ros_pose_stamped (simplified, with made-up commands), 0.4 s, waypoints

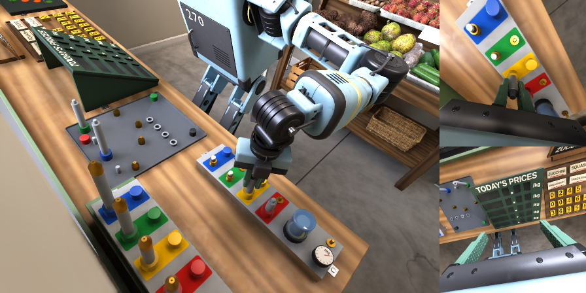R 438 -193 374, 0 0 -100, 0 -100 0, 110. L 407 526 91, 0 0 -100, -64 76 0, 18. Base. Camera 739 676 575, -53 -43 -73, -72 68 12
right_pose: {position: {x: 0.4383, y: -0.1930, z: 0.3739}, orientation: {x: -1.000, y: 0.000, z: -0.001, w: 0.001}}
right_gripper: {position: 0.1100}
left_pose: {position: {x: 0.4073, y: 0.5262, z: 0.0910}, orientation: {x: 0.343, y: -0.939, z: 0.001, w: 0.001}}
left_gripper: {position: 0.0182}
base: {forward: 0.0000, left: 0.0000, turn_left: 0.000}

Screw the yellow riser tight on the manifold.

left_pose: {position: {x: 0.4072, y: 0.5263, z: 0.0913}, orientation: {x: 0.292, y: -0.956, z: 0.000, w: 0.001}}
left_gripper: {position: 0.0103}
